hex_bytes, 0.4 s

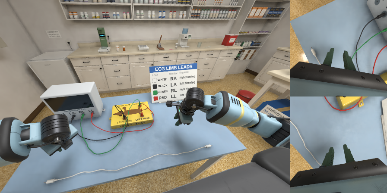R 182 459 344, -10 97 20, 3 -20 98, 30. L -386 472 211, -43 90 13, 46 9 89, 30. Base. Camera 572, 0 63 78, 100 0 0

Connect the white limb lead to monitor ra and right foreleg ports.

5BA5FD8108604F3655B9D6EE65B7F18F77CC534B97800800800
